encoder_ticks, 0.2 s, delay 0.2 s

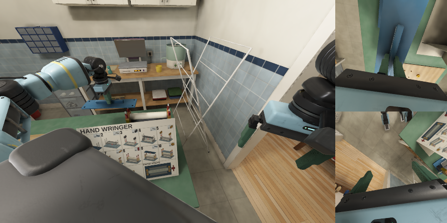R joints 102 29 -62 116 -76 115 -90, 347 -116 1193, 0 0 -100, 0 100 0, 110. L joints 108 75 -95 75 -89 92 -60, 440 595 1061, 0 1 -100, -87 -50 0, 14. Torso joints 505. Base. Head 27 40. Camera 107 39 1440, 68 35 -64, 45 -89 0
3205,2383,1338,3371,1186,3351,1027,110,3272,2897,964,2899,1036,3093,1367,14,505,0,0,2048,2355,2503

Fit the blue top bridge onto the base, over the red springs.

3206,2382,1338,3372,1186,3351,1029,110,3274,2898,965,2899,1036,3095,1366,7,505,29,-42,2038,2355,2502
